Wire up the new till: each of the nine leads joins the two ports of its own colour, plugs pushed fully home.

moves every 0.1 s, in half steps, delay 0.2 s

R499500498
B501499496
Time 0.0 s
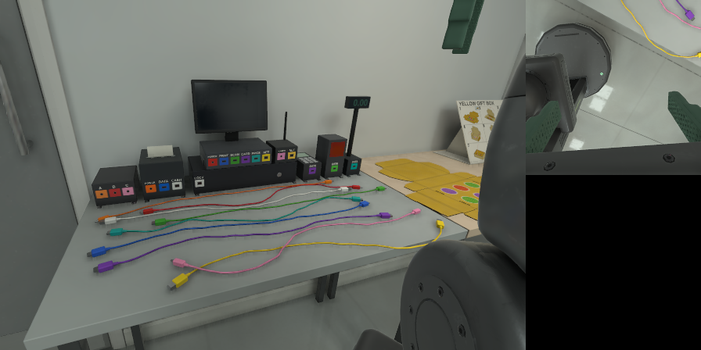C523 R567493350500600500562500578110e539427262

B503498486
B505496472
B507495459
B509493447
B511491438
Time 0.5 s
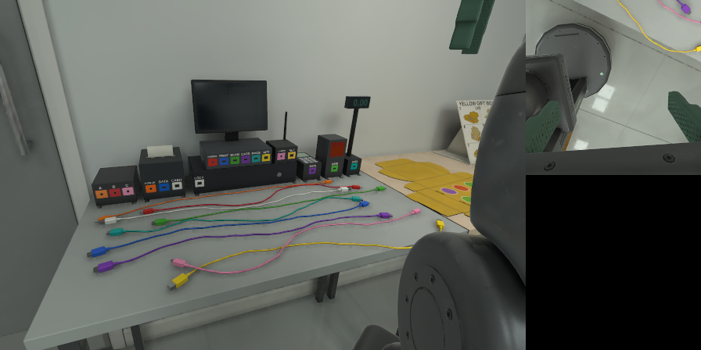C523 R572493351500600500567500575110e539427264

B512490431
B513490427
B513490425
B513490427
B512490432
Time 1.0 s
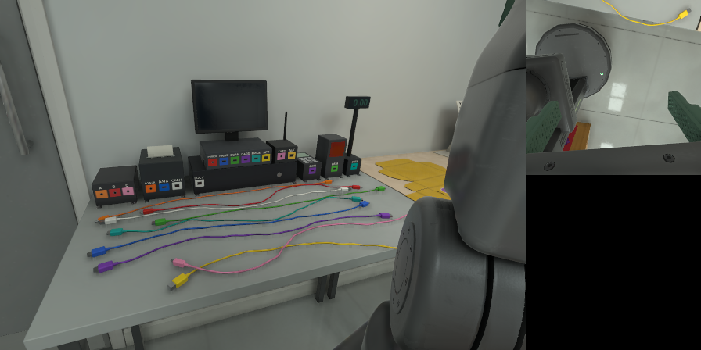C523 R591493351500600500583500556110e538427275

B511491439
B509493448
B507495460
B504496473
B502498487
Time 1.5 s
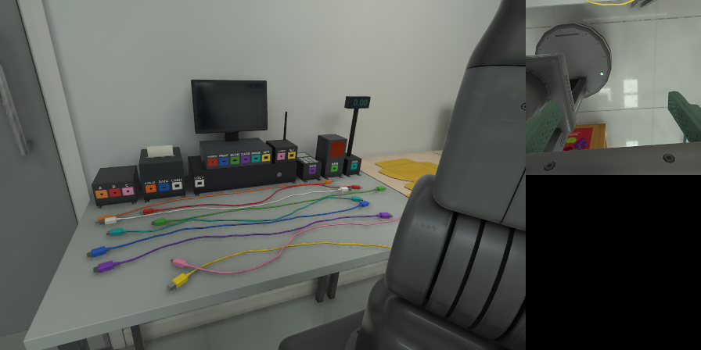C523 R610493347500600500594500534110e541427287

hold
hold
hold
hold
hold
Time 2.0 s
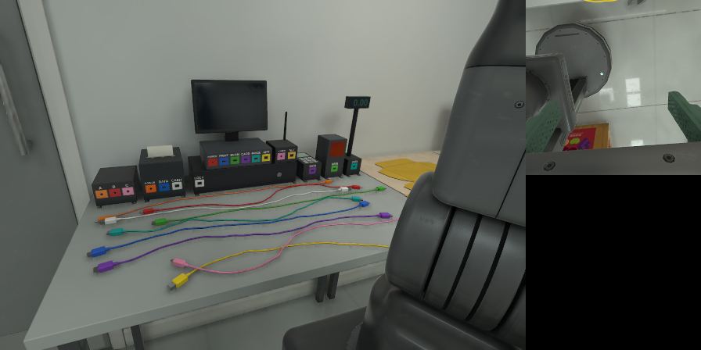C523 R612493346500600500595500532110e541427288

R498504501
R498514501e500516500
R499528498e500532500
R499540498e500542500
R498548501e500542500
R498552501e501542502
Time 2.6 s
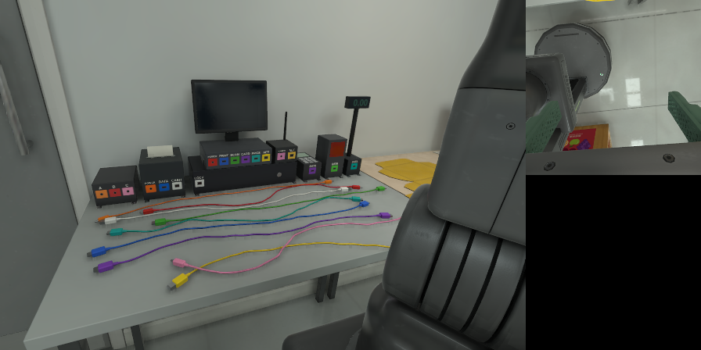C523 R612497346500600500595500532110e541431288

R498546501e500542500
R499540498e500542500
R497538500e499542498
R498542501e500542500
R498542501e500542500
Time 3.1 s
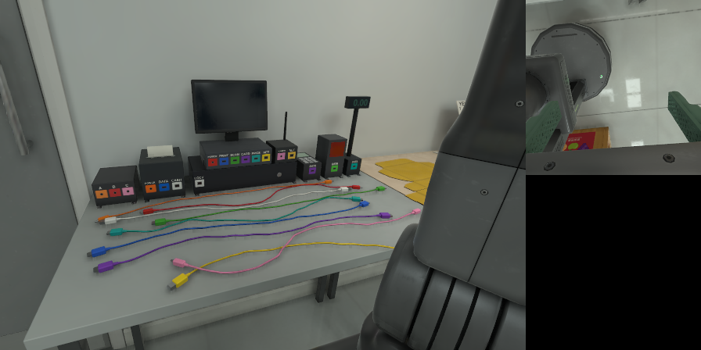C523 R612510346500600500595500532110e541442288

R500542500e500542500
R499538498e500542500
R497540500e500542500
R498540501e500542500
R498534501e500542500
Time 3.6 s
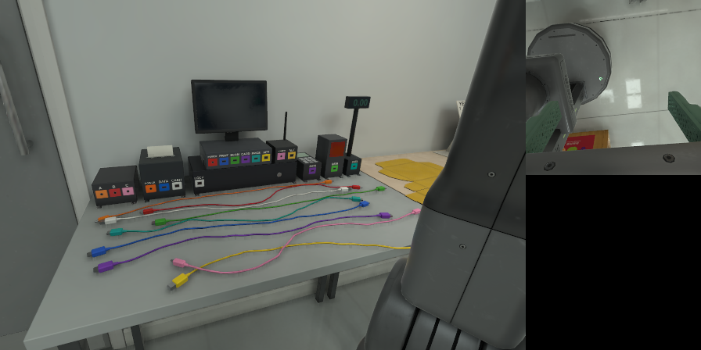C523 R612522346500600500595500532110e541454288

R500520500e500534500
hold
hold
hold
hold
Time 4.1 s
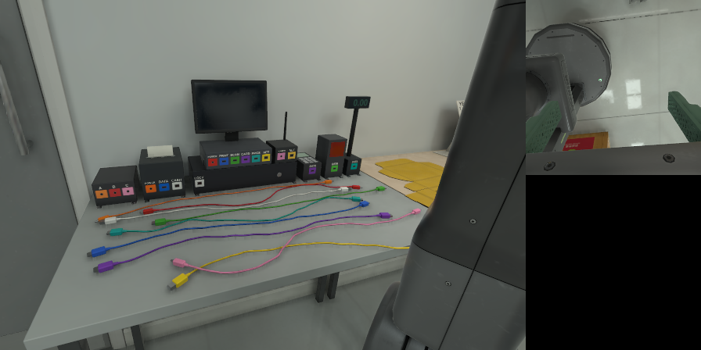C523 R612528346500600500595500532110e541463288

hold
R493506513502504499460
R483514531502510499460
R474522554504516499460
R468530573506522498500
R463536585508526497460
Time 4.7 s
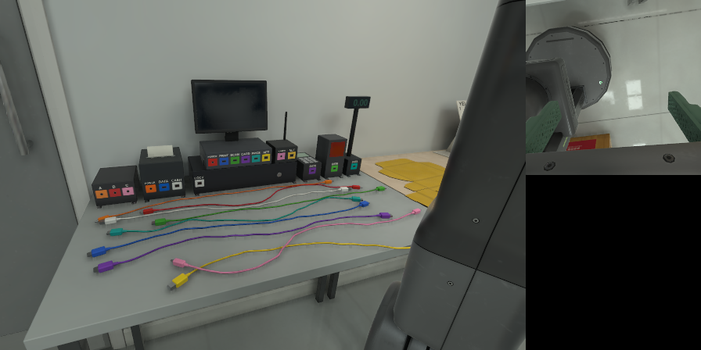C523 R611529349500600501596499529110e542462288

R457540592509528498472
R457540595509530498500
R458540596510530497500
R457540595510530497500
R457538595509530498500
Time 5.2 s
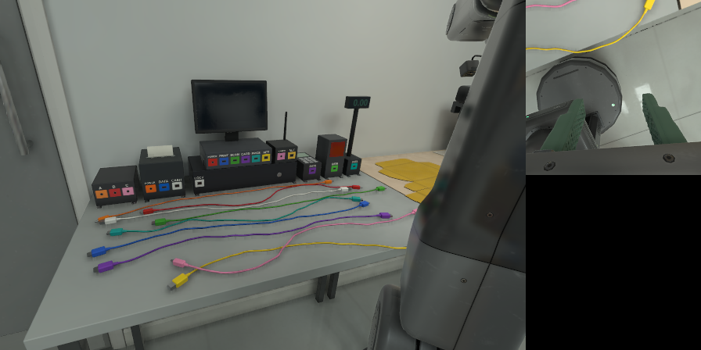C523 R601539372504600506600496504059e547462294

R458538596509530498500
R458540596510530497500
R459540593510528497500
R459540593509528498500
R459538593509530498500
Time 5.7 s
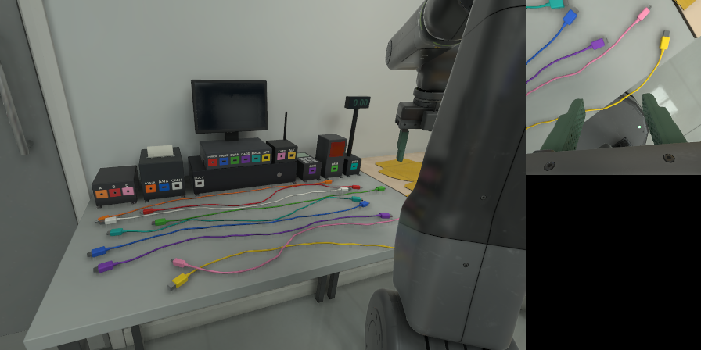C523 R590550398509599512597494476059e551463310

R459538593509530495500
R459538593509530495500
R459540593509530498500
R460540592509528498500
R460538592510528497500
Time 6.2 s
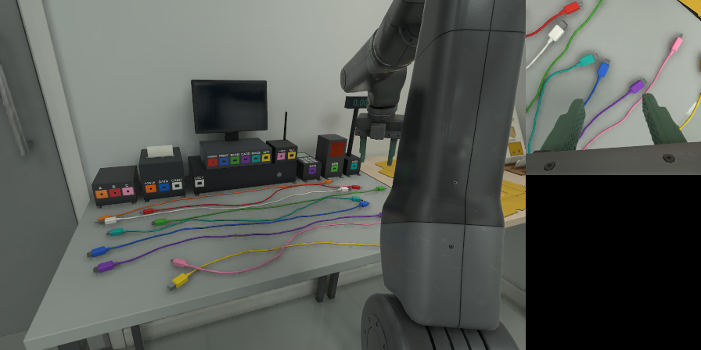C523 R579560424516597516586494450059e549468332

R460536592510528497500
R461538589510528497500
R463542582509528498500
R468544573508526497500
R476546554506522498500
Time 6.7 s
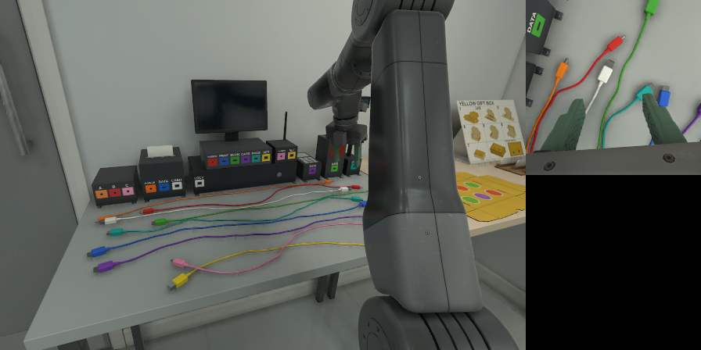C523 R568571449523596518569496428059e544480354

R483546536506518498500
R490540523506514498500
R492532516504510499500
R497518505
hold
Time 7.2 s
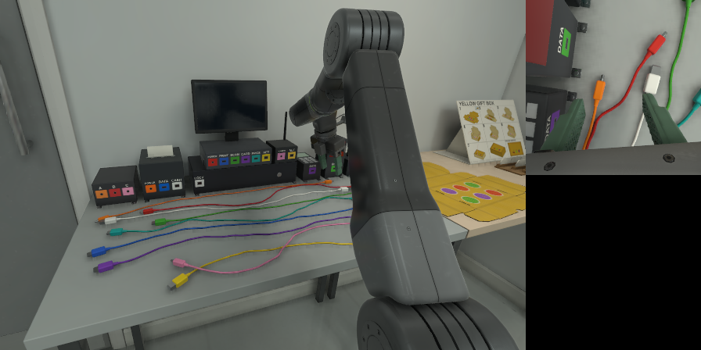C523 R562584463529594517554499416059e539491369

hold
hold
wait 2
R500496497
hold
hold
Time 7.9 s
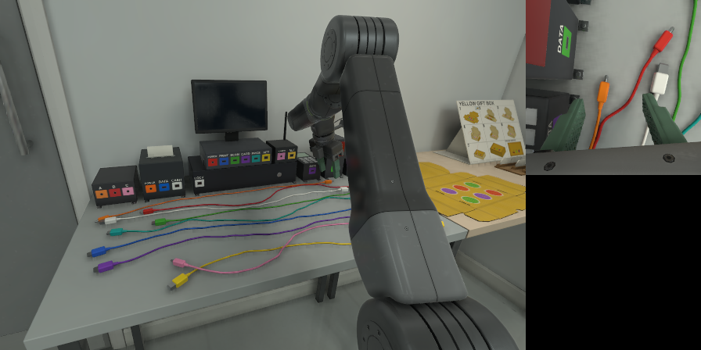C523 R562586464529594517552500415059e539493370

hold
R504508499
R510520503500502500500
R512530506
R511534504503502500500
R506530501
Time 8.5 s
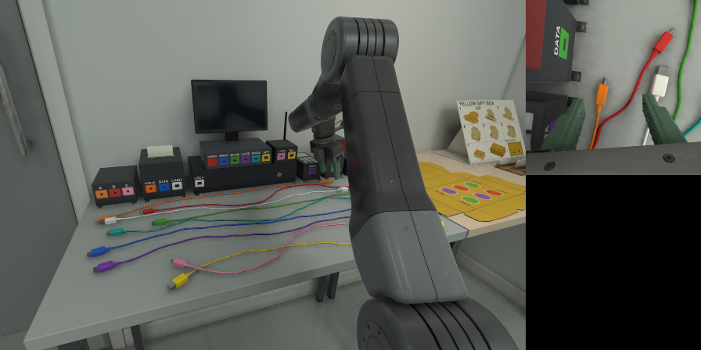C523 R563588464529594517551500414059e539494371

R502524499
R499514498
hold
hold
R499498498500500500460
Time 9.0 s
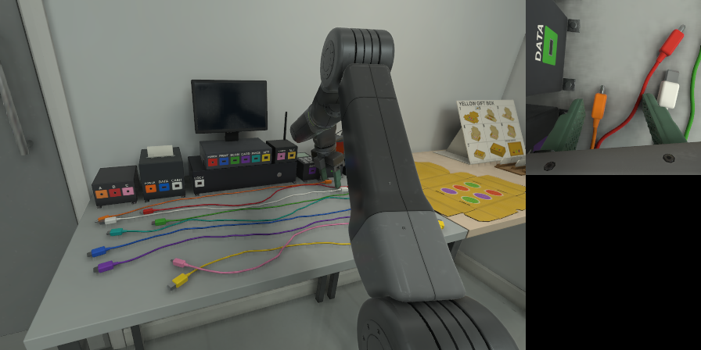C523 R564596465529594518551501414059e540497374

R499498498500500500460
R499498498500500500460
hold
hold
R500498497500500500463
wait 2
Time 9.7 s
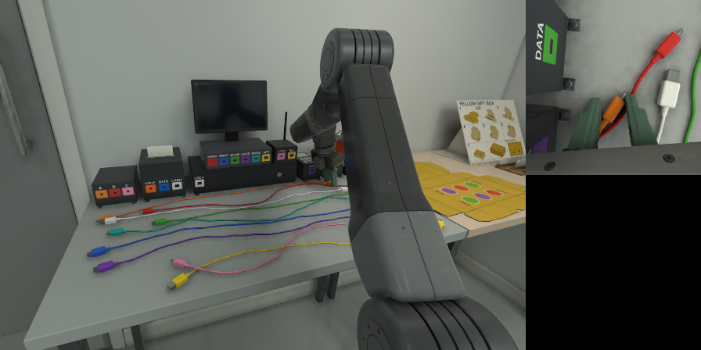C523 R564596465529594518551500414025e540497374

hold
hold
hold
hold
R499498498500500500510
R499498498500500500507
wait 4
R500492497
R500482497
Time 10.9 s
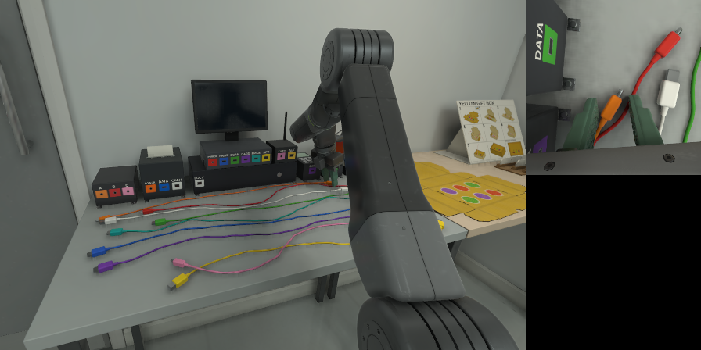C523 R564596465529594517551500414031e540497374

R498470497
R491462495
R487462493
R487470493
R491482495
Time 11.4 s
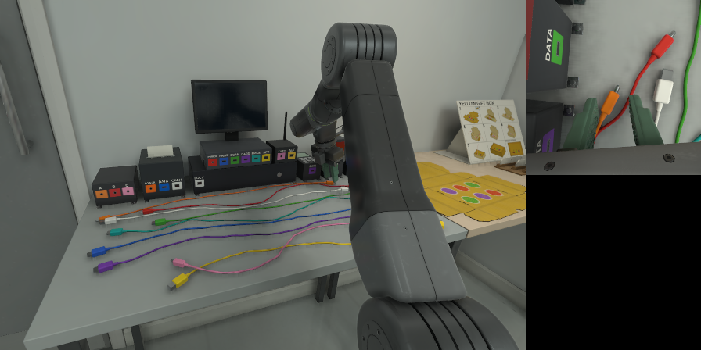C523 R563589465529594518551500414031e539494371

R495492497
hold
hold
R507506499500504500522
R513516500500508500500
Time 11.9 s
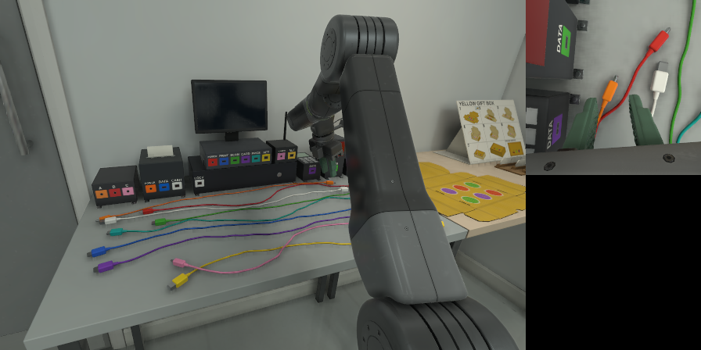C523 R561586464529594518551500414031e539493370

R516528500500510500500
R513534500500508500500
R507532499
R502524499
R499512498
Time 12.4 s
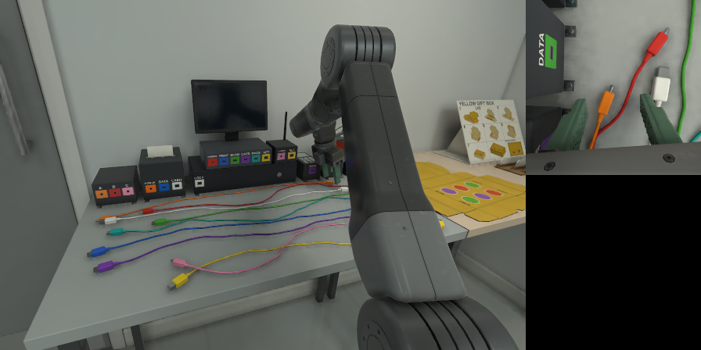C523 R564594465530594515545500411053e540496374

R499502498
hold
R499498498502500499460
R499498498502500499460
R499498498500500500460
hold
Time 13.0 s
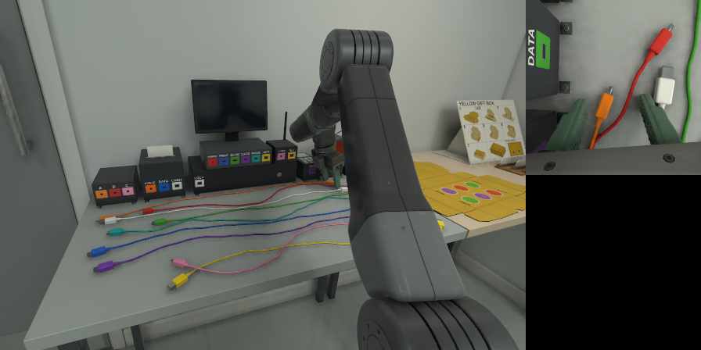C523 R564596465531594516545500411053e540497375

R500498497500500500464
hold
hold
hold
hold
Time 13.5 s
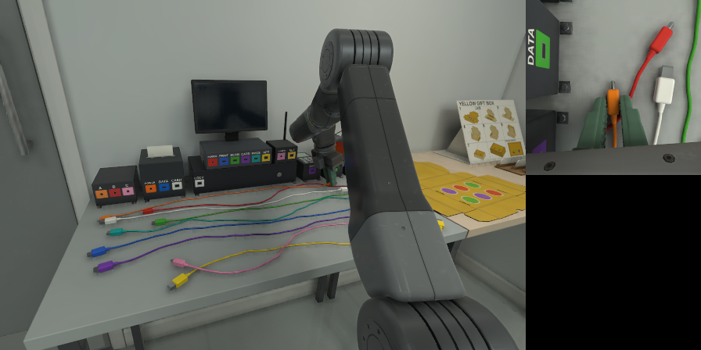C523 R564596465531594516545500411013e540497375

hold
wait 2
R499482498
R496464498500498500500
R484446492500488500500
R465444484500480500500
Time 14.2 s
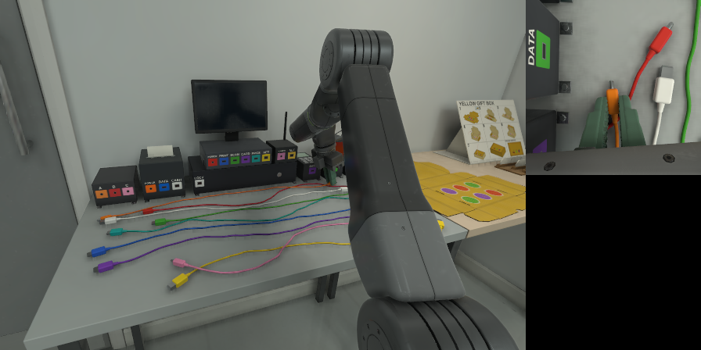C523 R564594465531594516545500411011e540496374

R436460474502474499500
R412486465502472499500
R398498460500472500500
R397498459500472500500
R398498458501472502500
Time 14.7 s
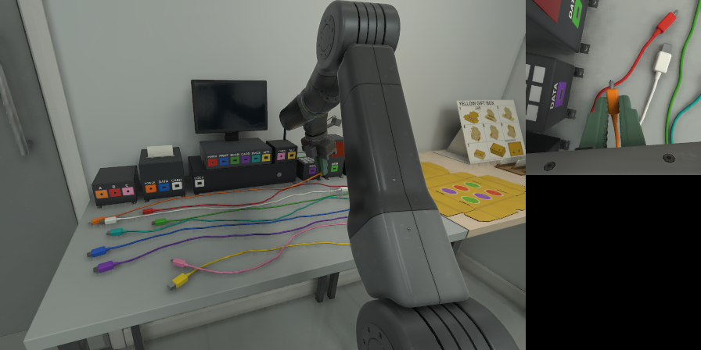C523 R549584459527594523563500422011e533487363

R398498458501472502500
R400498459500472500500
R398498460500470500500
R400500459500470500500
R398500458500472500500
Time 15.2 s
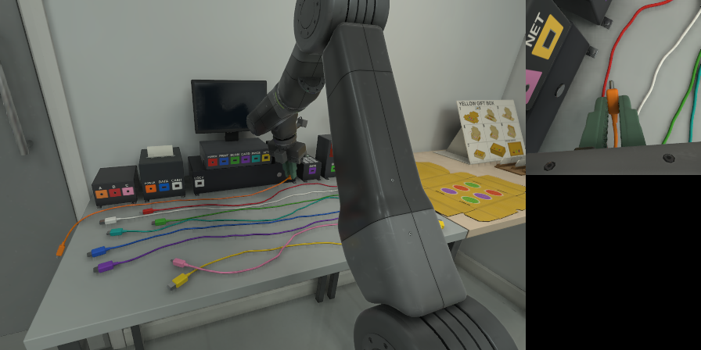C523 R523584449521593529580501439011e525482354

R398498458501472502500
R400498459501470502500
R400498459500470500500
R398498460500472500500
R400498459500472500500
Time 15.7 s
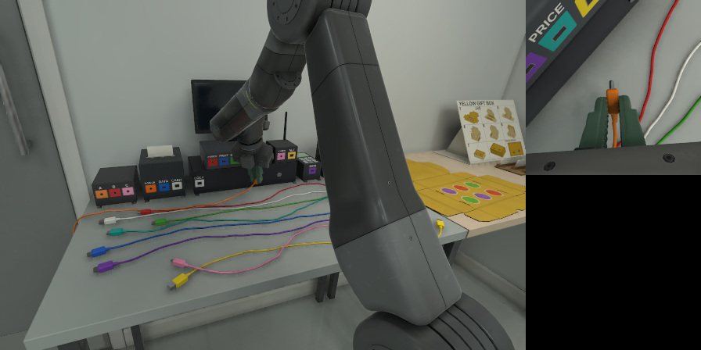C523 R495584438513593534593501464011e516480346

R398498458500470500500
R398498458501470502500
R398500458501472502500
R400500459500472500500
R400498459500472500500
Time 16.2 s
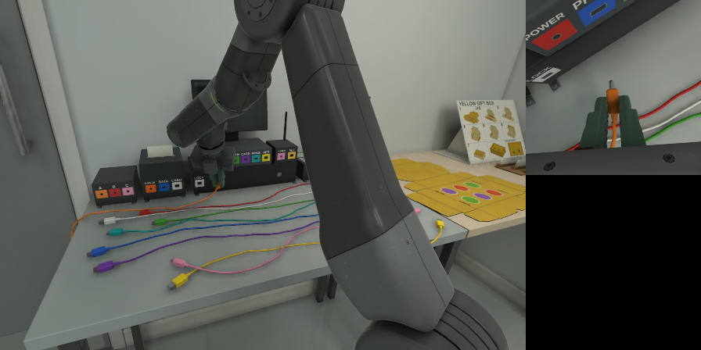C523 R467584427503593537600500490011e506480340

R401496458501472502500
R401498458501470502500
R402500460500470500500
R410500463500474500500
R435512482501480502500
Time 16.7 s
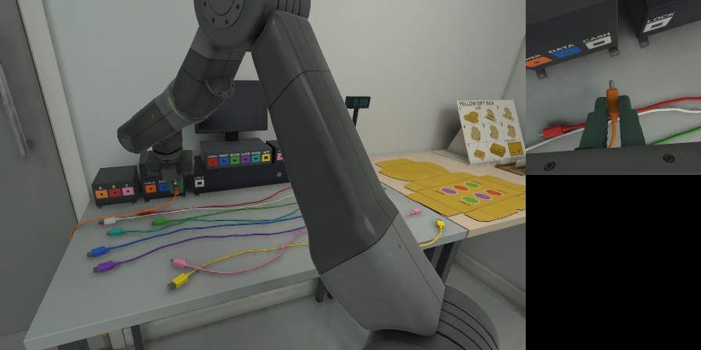C523 R439584416494593537599500517011e496484335

R461520502501484502500
R481518515
R492504519
R499500511
hold
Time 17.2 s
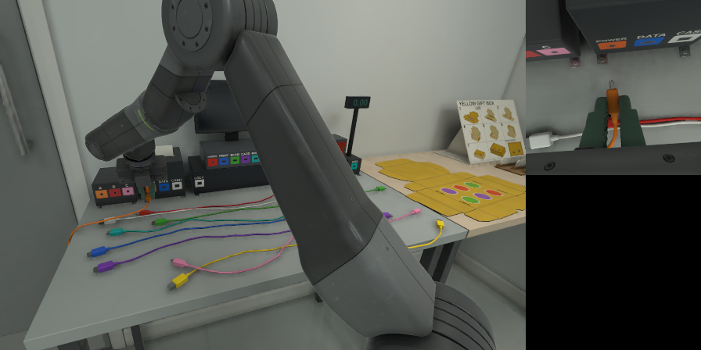C523 R423588414487592536594500534011e488490336

R503498500500498500500
hold
hold
hold
hold
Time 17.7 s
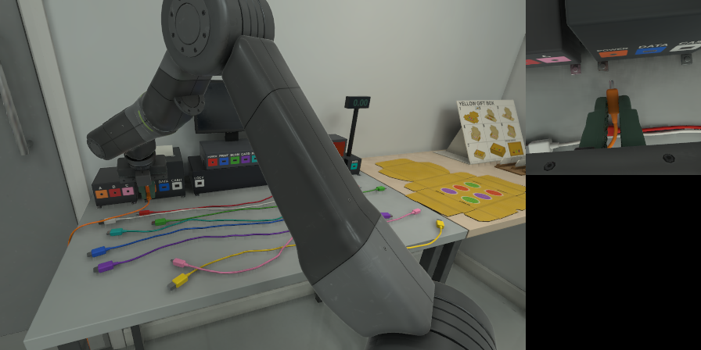C523 R423588415487592536594500534011e488490336

hold
R504496499
hold
hold
hold
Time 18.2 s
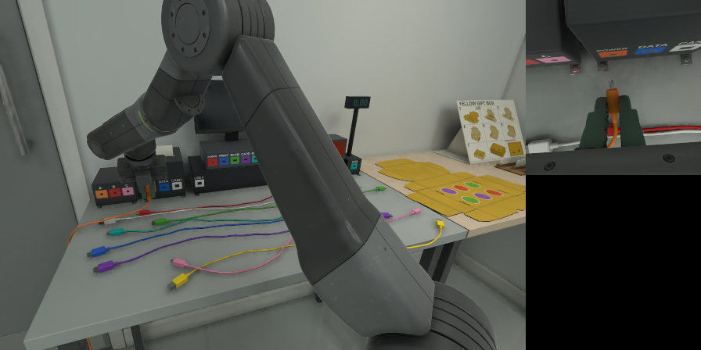C523 R423588415487592536594500534011e488490336

hold
hold
hold
hold
hold
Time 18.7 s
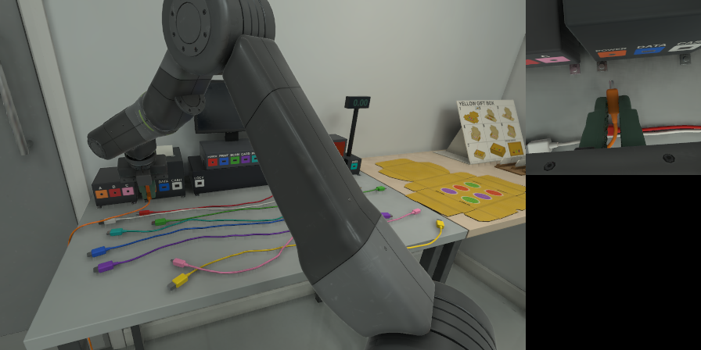C523 R423588415487592536594500534011e488490336

hold
hold
R500498513
R498498524
R497500528
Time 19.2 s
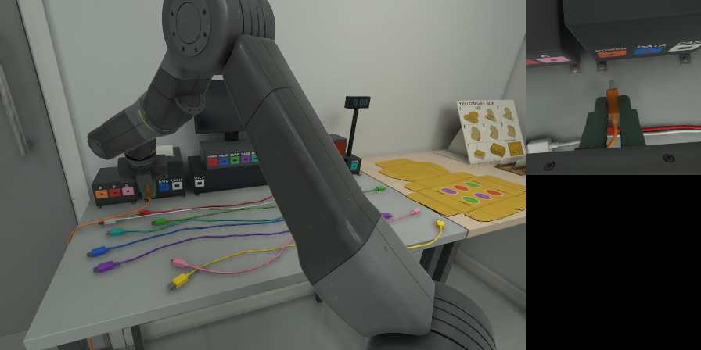C523 R423588415487592536594500534011e488490336

R496500524
R494498522
R493496521
R495498519
R493498526501500502500
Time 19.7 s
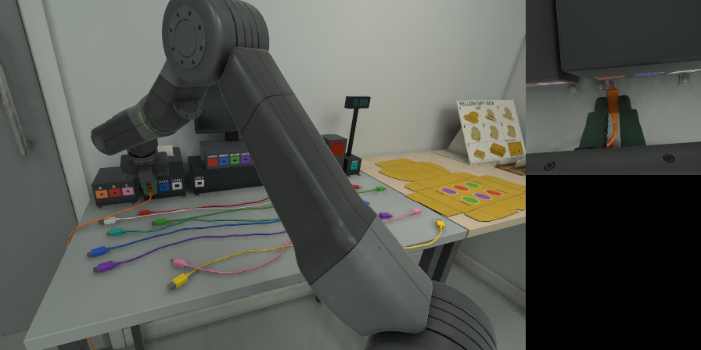C523 R421588422487593536594500534011e486494340

R491498530
R489498534
R489500529
R493500526
R497500512505500503500
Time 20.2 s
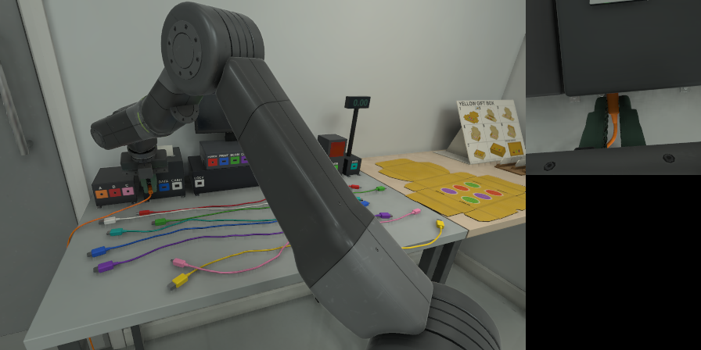C523 R421588424489594533594500534011e484497343

R502498499502500503500
R503498495
hold
hold
R504498499500500500510
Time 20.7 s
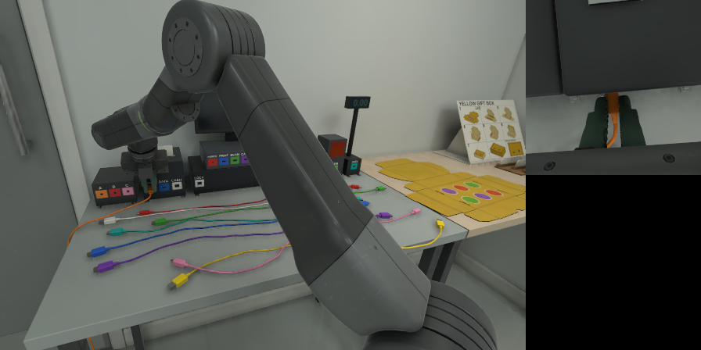C523 R421588424488594533594500534011e485495342

R504498499500500500507
hold
hold
hold
hold
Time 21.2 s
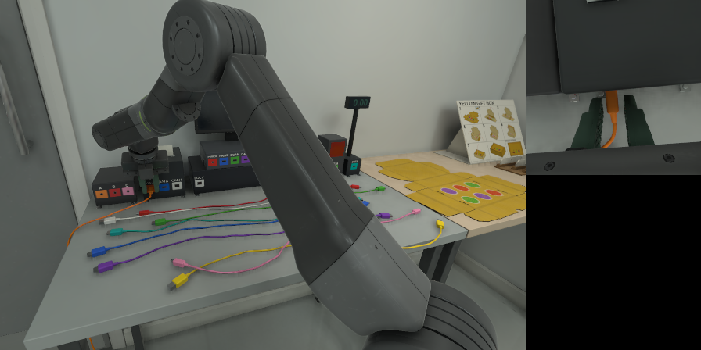C523 R421588424487593533594500534020e485495342

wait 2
R502486493
R506474488500496500500
R506472485500482500500
R505478486500470500500
R503482485500466500500
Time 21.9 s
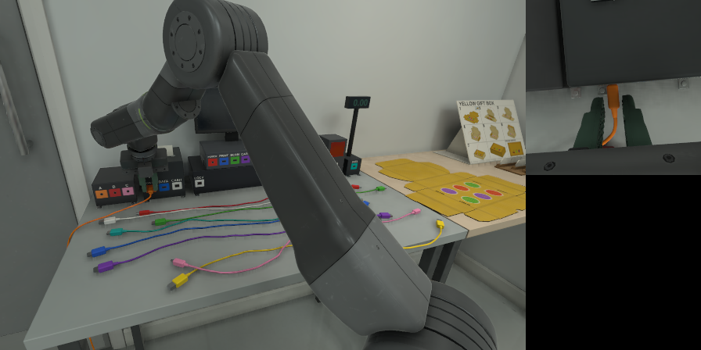C523 R421585422487593533594500535018e486494341

R505482483500464500506
R502482483500464500500
R499484483500464500500
R497488480500464500500
R494490479500464500500
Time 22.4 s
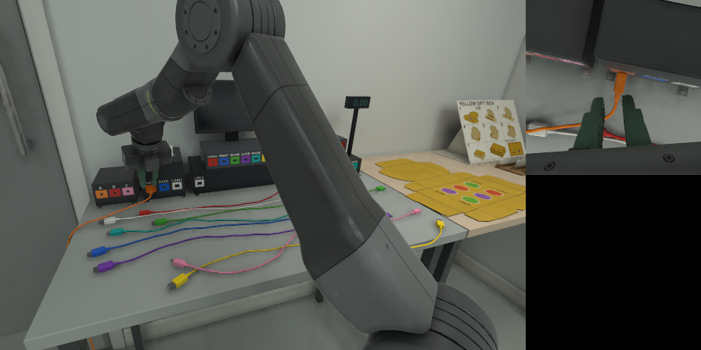C523 R422580419478593528578500562018e491489339

R488494481500464500500
R485498484500464500500
R485502484499464498500
R483502485500466500500
R483504485500466500500
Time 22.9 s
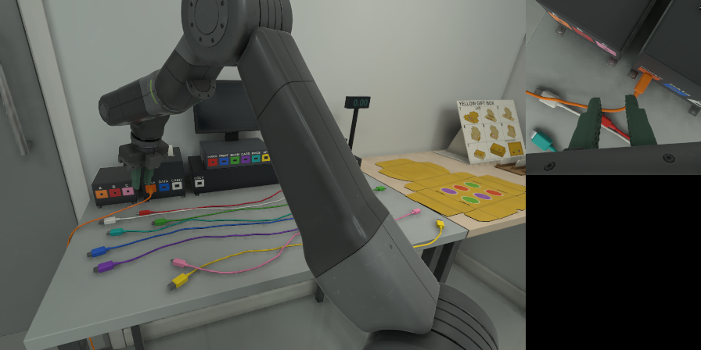C523 R419579414470593519553500585024e493488338

R483504485500464500500
R485504487500464500500
R485502487500464500500
R485502487500464500500
R485504487500464500500
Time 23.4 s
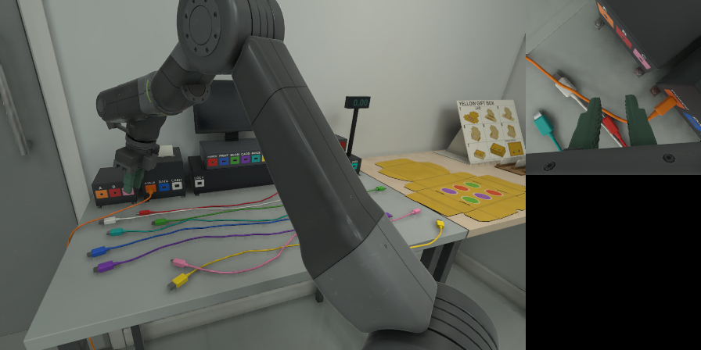C523 R413581410466594507518499598024e490491341

R486504485500464500500
R486502485500464500500
R486504485500464500500
R486504485499466498500
R486504485500466500500
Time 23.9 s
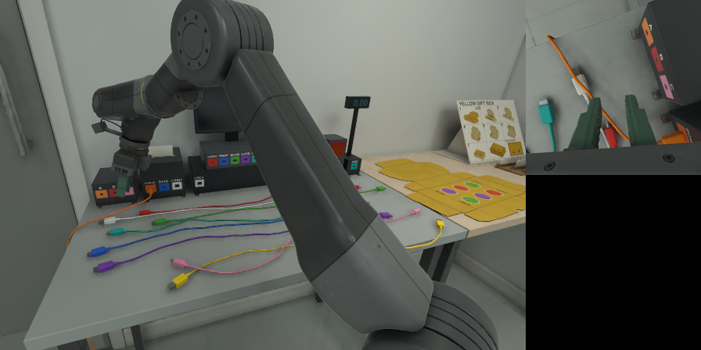C523 R409582406466594496487499599024e487494343

R486504485500464500500
R486504485500464500500
R488506484500464500500
R489506483500464500500
R490508485500466500500
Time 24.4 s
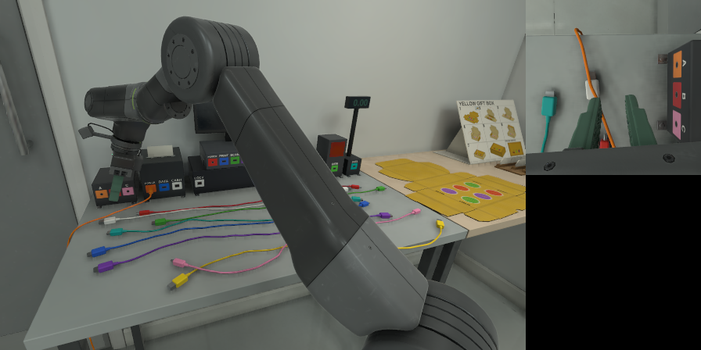C523 R405584403470594485455500589024e482500346

R492508486500470500500
R496506488500474500500
R499502493500486500500
hold
R502498499
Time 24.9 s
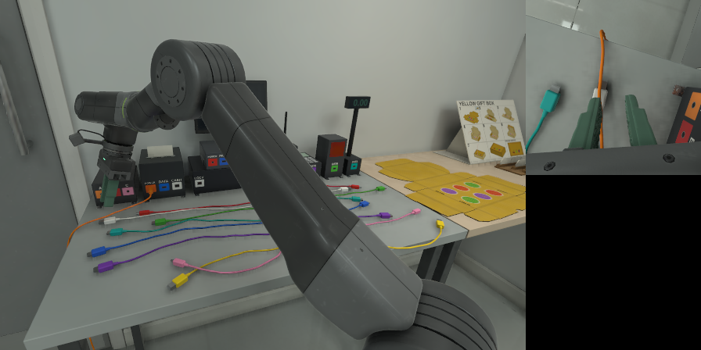C523 R402586399476594477431500572024e478506347

R502498499500500500500
R500498497500500500516
R493498491505498496500
R482498481511496491500
R470498468518496484500
R462498458524494479500
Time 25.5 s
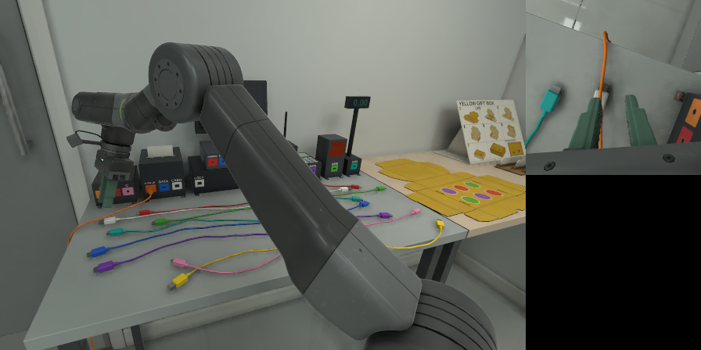C523 R401586398478595477429500570024e477506347

R456498453527492476500
R456496453527492476500
R456496453528492478500
R456496453528492478500
R457506455527494476500
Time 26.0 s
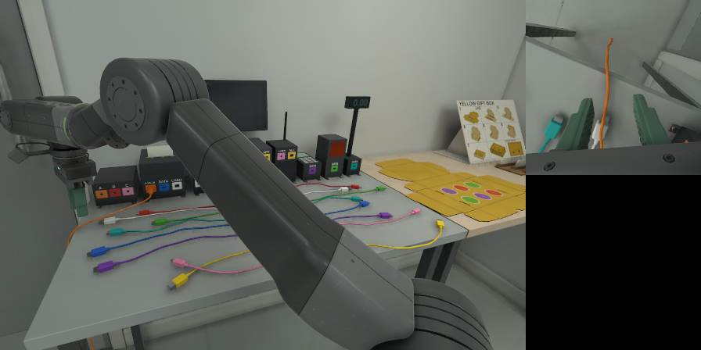C523 R389586387499600500424500565040e463514333

R461522460526494477500
R475542471525496480500
R490556485524498482500
R499564496522500483500
R504566499522500483500
